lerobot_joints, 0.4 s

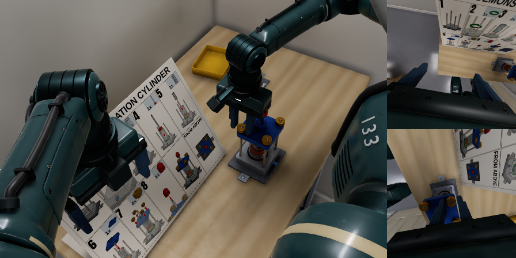R joints 81 33 -91 112 80 -87 -16, 392 -91 148, 0 0 -100, 100 10 0, 28. L joints -32 128 40 117 119 -77 47, 384 262 316, 0 0 -100, 0 -100 0, 110. Torso joints 493. Base. Camera 88 381 794, 46 -47 -76, -76 -64 -6
{"right_j1.pos": 80.7, "right_j2.pos": 33.2, "right_j3.pos": -91.1, "right_j4.pos": 112.1, "right_j5.pos": 80.3, "right_j6.pos": -87.1, "right_j7.pos": -16.5, "right_grip.pos": 25, "left_j1.pos": -31.9, "left_j2.pos": 128.2, "left_j3.pos": 39.6, "left_j4.pos": 117.2, "left_j5.pos": 119.2, "left_j6.pos": -77.1, "left_j7.pos": 46.8, "left_grip.pos": 100, "t1.pos": 493.3, "forward.pos": 0.0, "left.pos": 0.0, "turn_left.pos": 0.0}

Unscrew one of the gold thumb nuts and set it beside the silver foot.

{"right_j1.pos": 77.8, "right_j2.pos": 33.0, "right_j3.pos": -88.1, "right_j4.pos": 112.1, "right_j5.pos": 78.7, "right_j6.pos": -89.5, "right_j7.pos": 37.4, "right_grip.pos": 25, "left_j1.pos": -32.0, "left_j2.pos": 128.2, "left_j3.pos": 39.5, "left_j4.pos": 117.3, "left_j5.pos": 119.0, "left_j6.pos": -76.9, "left_j7.pos": 46.8, "left_grip.pos": 100, "t1.pos": 494.5, "forward.pos": 0.1, "left.pos": 0.0, "turn_left.pos": 0.0}
